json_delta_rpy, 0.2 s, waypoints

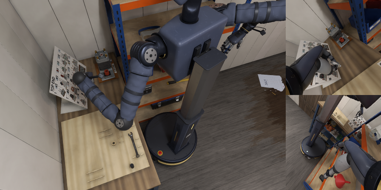R 17 -467 242, 0 0 -100, 13 99 0, 96, tips 15 -12 123, 21 106 124, 4 106 125, -13 107 122, -28 104 102. L 338 444 235, 0 0 -100, -90 44 0, 1, tips 15 -34 124, 16 -56 125, 7 -45 63, -10 -42 56, -22 -42 51. Base. Camera -417 558 1135, 47 -30 -83, -58 -81 -4

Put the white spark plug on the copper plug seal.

{"right": {"position": {"x": 0.0, "y": -0.1, "z": -0.1}, "thumb": {"thumb_x": 0.0, "thumb_y": 0.1, "thumb_z": 0.0}, "index": {"index_x": 0.0, "index_y": -0.1, "index_z": 0.0}, "middle": {"middle_x": 0.0, "middle_y": -0.1, "middle_z": 0.0}, "ring": {"ring_x": 0.0, "ring_y": -0.1, "ring_z": 0.0}}, "left": {"position": {"x": 43.3, "y": -19.7, "z": 6.6}, "rotation": {"roll": 0.0, "pitch": -0.1, "yaw": 0.3}, "grip": 0.00, "thumb": {"thumb_x": 1.0, "thumb_y": -13.1, "thumb_z": -4.5}, "index": {"index_x": 2.3, "index_y": 13.4, "index_z": -5.1}, "middle": {"middle_x": 0.0, "middle_y": 0.0, "middle_z": -0.2}, "ring": {"ring_x": -0.3, "ring_y": 0.1, "ring_z": 0.3}, "little": {"little_x": 0.6, "little_y": 0.4, "little_z": 0.3}}, "base": {"forward": 0.1, "left": 0.0, "turn_left": 0.0}}
